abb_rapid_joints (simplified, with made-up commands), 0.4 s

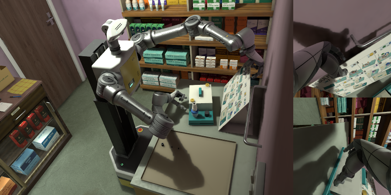R joints 71 33 -115 130 -20 -60 38, 430 78 34, 75 16 -64, -21 98 0, 74, tips 9 -10 133, 17 112 134, 7 47 81, -11 43 72. L joints 100 37 -85 61 92 -76 50, 810 131 283, -29 -3 -96, -95 -7 30, 30, tips 15 -27 134, 26 -74 135, 7 -73 135, -11 -44 71. Torso joints 665. Base. Camera 832 -1061 1168, -39 65 -65, 91 37 -18
T_ROB_R: MoveAbsJ [70.7,32.9,-114.6,129.8,-20.2,-59.5,37.6], v10, fine, tool0;
T_ROB_R: g_MoveTo 73.5;
T_ROB_R: Set_thumb [8.7,-10.3,132.9];
T_ROB_R: Set_index [16.8,111.9,134.4];
T_ROB_R: Set_middle [6.6,47.0,80.6];
T_ROB_R: Set_ring [-10.9,43.4,71.6];
T_ROB_L: MoveAbsJ [99.9,36.7,-85.4,61.1,92.2,-76.0,49.8], v10, fine, tool0;
T_ROB_L: g_MoveTo 30.2;
T_ROB_L: Set_thumb [14.7,-27.1,133.7];
T_ROB_L: Set_index [25.9,-73.5,135.2];
T_ROB_L: Set_middle [6.7,-73.4,134.8];
T_ROB_L: Set_ring [-10.9,-43.5,70.9];
Set_torso [664.5];
Set_base [0.0,0.0,0.0];

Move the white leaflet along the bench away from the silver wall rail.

T_ROB_R: g_MoveTo 73.4;
T_ROB_R: Set_thumb [8.9,-10.0,133.0];
T_ROB_R: Set_index [16.8,111.9,134.6];
T_ROB_R: Set_middle [6.3,46.8,79.9];
T_ROB_R: Set_ring [-10.9,43.4,71.7];
T_ROB_L: MoveAbsJ [98.5,37.2,-85.8,63.3,90.9,-74.8,52.0], v50, fine, tool0;
T_ROB_L: g_MoveTo 27.4;
T_ROB_L: Set_thumb [14.9,-29.0,133.5];
T_ROB_L: Set_index [25.8,-72.1,135.1];
T_ROB_L: Set_middle [6.7,-72.1,134.7];
T_ROB_L: Set_ring [-10.9,-43.5,71.9];
